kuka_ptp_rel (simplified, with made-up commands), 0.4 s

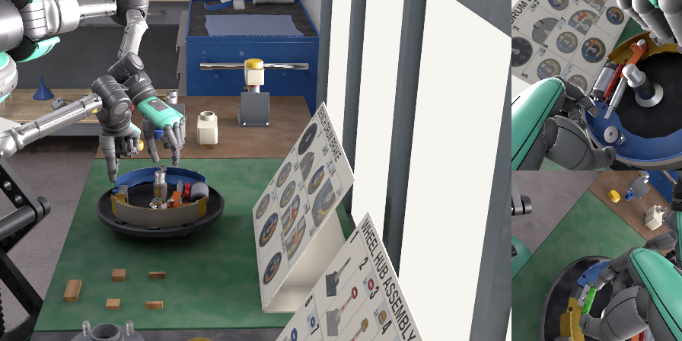R joints 67 23 -63 93 94 -85 -56, 408 35 142, 1 -2 -100, -49 87 -2, 22, tips 15 21 124, 15 71 125, 6 45 63, -10 42 56, -22 42 51. L joints 99 74 -112 136 35 -54 71, 438 186 124, 12 -2 -99, -97 19 -12, 28, tips 15 -17 125, 15 -77 125, 6 -44 74, -10 -40 66, -21 -39 60. Torso joints 272. Base. Camera 1338 -1214 800, -40 83 -39, 90 44 2

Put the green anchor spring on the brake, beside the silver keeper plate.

R: PTP_REL {A1 -2.25, A2 -1.71, A3 -3.54, A4 0.00, A5 -2.88, A6 4.21, A7 0.56}
R: GRIP(6.7)
R: SET_ring({ring_x -0.9, ring_y 1.1, ring_z -0.9})
L: PTP_REL {A1 -0.24, A2 -0.06, A3 -0.14, A4 -0.12, A5 -0.33, A6 0.16, A7 0.17}
SET_torso({t1 1.5})
